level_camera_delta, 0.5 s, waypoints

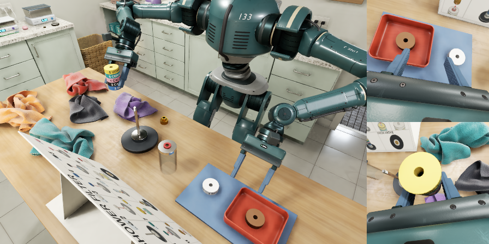R -248 417 713, -26 71 -65, -92 2 39, 49. L 185 532 372, -44 70 -56, -78 0 62, 72. Base. Camera 610, 0 65 76, 100 -1 0

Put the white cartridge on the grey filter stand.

R500500500500500500490 L437499564500500500500 B500500500
